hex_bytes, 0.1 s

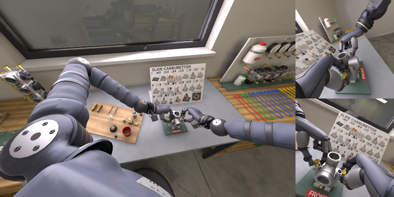R 228 548 329, -29 93 21, -9 -24 97, 11, tips 15 35 123, 24 63 125, 6 59 123, -10 42 56, -22 42 51. L 129 549 315, 37 91 -18, -83 24 -51, 12, tips 15 -33 124, 23 -59 125, 6 -61 126, -10 -41 57, -22 -41 52. Base. Head 32 48. Camera 632, 0 74 67, 100 0 0

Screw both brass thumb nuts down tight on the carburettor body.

80180B80281E821769E458007CC80B7FE82780C80081A8008008008007FC7F28028018038098477BE75FE6081781E80E8008008007F37E580D800800800800800800800800800800800
